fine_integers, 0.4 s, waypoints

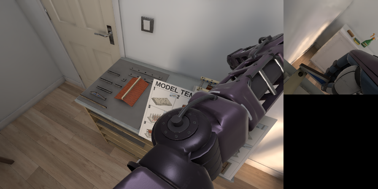R -98 -696 135, -5 2 -100, -99 -13 5, 4, tips 13 31 105, 20 47 106, 6 47 106, -9 34 53, -18 33 49. Base. Head -56 50. Camera 91 -68 615, 36 -53 -77, -83 -56 0
-9820,-69559,13499,23450,-20578,-765,357,1289,3084,10475,1978,4723,10559,562,4679,10583,-869,3364,5346,-1814,3285,4851,0,0,0,-9809,8766

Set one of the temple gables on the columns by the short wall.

-9823,-69546,13329,23439,-20582,-748,1149,1284,2626,10481,1984,5228,10569,566,5195,10598,-880,3376,5376,-1791,3281,4896,-1,3,1,-9781,8758
